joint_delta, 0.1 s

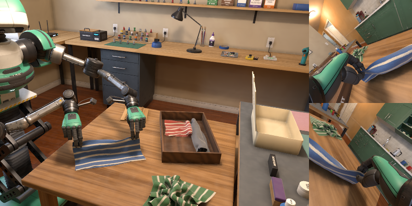R joints 42 4 -56 95 -31 -115 83, 515 -53 826, 24 -25 -94, 65 -68 34, 0, tips 16 40 123, 24 54 125, 6 53 125, -10 43 56, -22 42 51. L joints 73 33 -71 62 104 -33 -41, 697 109 828, 23 -26 -94, -64 68 -35, 0, tips 16 -40 123, 24 -55 125, 6 -54 125, -10 -42 56, -22 -42 51. Torso joints 216. Base. Camera 1142 -703 1425, -36 83 -42, 91 41 4

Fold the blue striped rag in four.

R486489475484477500523500t500511496i498492497m500494497r500500500l501499501 L458525528525524519454500t500489496i498506498m500506497r500500500l500500500 B500500500
